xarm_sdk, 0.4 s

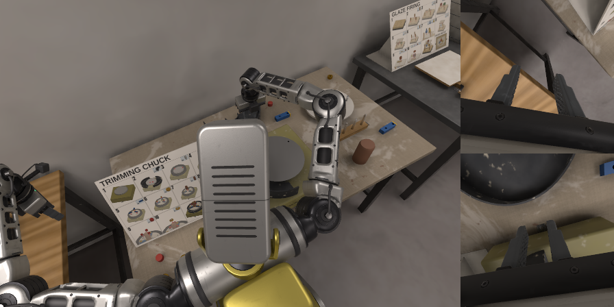R 555 -291 160, 15 -1 -99, -9 -100 0, 28. L 438 465 251, 0 0 -100, -87 -49 0, 48. Base. Camera -103 25 895, 57 -17 -80, -43 -89 -12
right.set_servo_cartesian([555.3, -290.6, 160.2, -179.8, -8.5, -5.0])
right.set_gripper_position(216)
left.set_servo_cartesian([438.1, 465.4, 250.9, -179.8, -0.1, -60.4])
left.set_gripper_position(371)
base.move(0.0, 0.0, 0.0)

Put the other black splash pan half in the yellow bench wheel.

right.set_servo_cartesian([577.2, -307.1, 152.3, -180.0, -3.9, -39.7])
left.set_servo_cartesian([438.2, 465.5, 250.7, -179.9, -0.1, -60.4])
base.move(-0.1, 0.0, 0.0)
